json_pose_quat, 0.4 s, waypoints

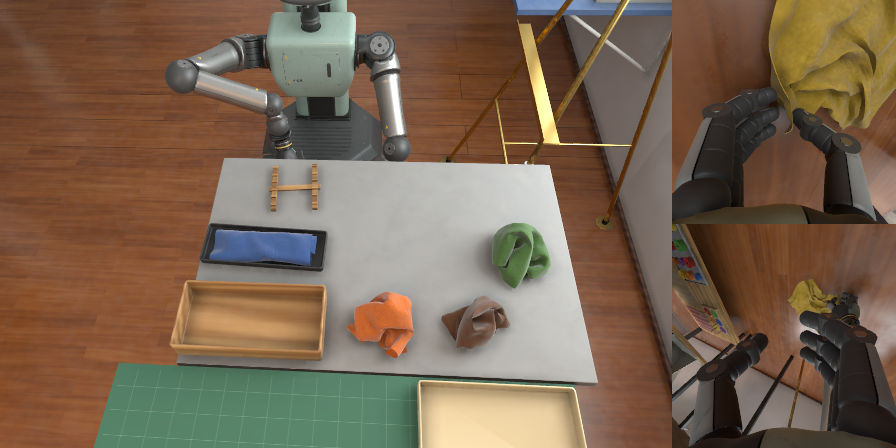R 490 -52 471, 49 20 -85, -86 0 -50, 35, tips 0 -27 145, 23 25 147, 0 25 147, -23 25 147. L 482 110 28, 35 1 -94, 94 -1 35, 12, tips 0 17 145, 23 -17 147, 0 -13 147, -23 -15 146. Base. Camera 1536 192 1870, -54 -6 -84, -5 100 -4
{"right": {"position": [0.490, -0.052, 0.471], "rotation": [0.253, -0.697, 0.661, -0.113], "gripper": 0.035, "thumb": [0.000, -0.027, 0.145], "index": [0.023, 0.025, 0.147], "middle": [0.000, 0.025, 0.147], "ring": [-0.023, 0.025, 0.147]}, "left": {"position": [0.482, 0.110, 0.028], "rotation": [0.119, 0.700, 0.692, 0.131], "gripper": 0.012, "thumb": [0.000, 0.017, 0.145], "index": [0.023, -0.017, 0.147], "middle": [0.000, -0.013, 0.147], "ring": [-0.023, -0.015, 0.146]}, "base": [0.000, 0.000, 0.000]}

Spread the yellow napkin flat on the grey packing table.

{"right": {"rotation": [0.251, -0.698, 0.660, -0.116], "middle": [0.000, 0.026, 0.147]}, "left": {"gripper": 0.000, "thumb": [0.000, 0.009, 0.145], "index": [0.023, -0.008, 0.147], "middle": [0.000, -0.004, 0.147], "ring": [-0.023, -0.007, 0.147]}}
